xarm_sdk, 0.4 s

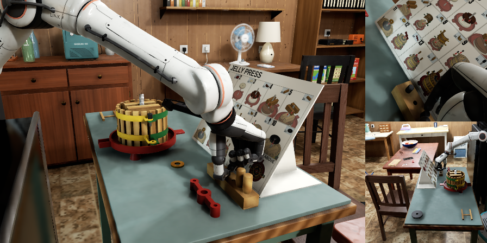R 651 -398 43, 4 1 -100, 91 41 5, 3, tips 24 48 155, 25 84 157, 9 62 105, -14 57 94, -30 55 84. Base. Camera 225 -959 414, 44 84 -31, 89 -46 0
arm.set_servo_cartesian([650.9, -397.5, 42.8, 177.4, 0.3, 114.0])
arm.set_gripper_position(19)
arm.move_thumb(24.3, 48.1, 154.6)
arm.move_index(25.3, 83.6, 157.1)
arm.move_middle(9.2, 61.5, 104.8)
arm.move_ring(-13.8, 56.9, 93.5)
arm.move_little(-30.0, 55.1, 84.2)
base.move(0.0, 0.0, 0.0)

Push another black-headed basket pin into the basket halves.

arm.set_gripper_position(0)
arm.move_thumb(24.2, 50.7, 153.9)
arm.move_index(25.9, 78.7, 155.7)
arm.move_middle(9.2, 61.5, 102.8)
arm.move_ring(-13.8, 57.9, 91.5)
arm.move_little(-29.9, 55.5, 84.0)
base.move(0.1, 0.1, 0.0)
